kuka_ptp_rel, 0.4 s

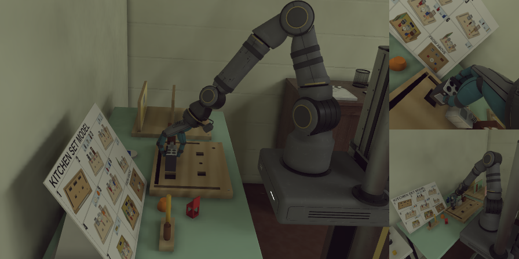R joints 62 19 47 133 19 -5 -40, 454 -72 86, 4 0 -100, 100 -1 4, 29, tips 13 19 104, 17 61 105, 3 61 105. Torso joints 541. Base. Camera 449 933 621, -6 -91 -41, -100 3 6

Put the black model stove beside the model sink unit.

PTP_REL {A1 -0.41, A2 0.28, A3 -0.36, A4 -0.05, A5 0.05, A6 -0.26, A7 -0.11}
GRIP(14.6)
